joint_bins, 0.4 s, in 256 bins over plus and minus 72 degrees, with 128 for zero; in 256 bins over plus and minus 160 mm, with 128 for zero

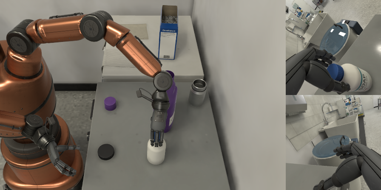R joints -17 100 36 82 -5 -49 17, 418 383 103, 2 93 -37, 100 -2 0, 81, tips 12 -11 103, 17 89 104, 3 90 105, -11 90 102. L joints 75 46 16 61 23 48 -91, 349 677 155, 1 -1 -100, -99 10 -1, 62, tips 13 -2 104, 18 -76 105, 3 -77 105, -11 -77 102. Torso joints 235. Camera 953 620 1033, -68 1 -73, 1 100 1

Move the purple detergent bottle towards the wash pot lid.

128 128 128 128 128 128 128 255 128 128 128 128 128 128 128 128 128 128 128 128 129 121 128 132 129 129 132 231 128 133 128 128 123 128 128 123 128 128 123 128 128
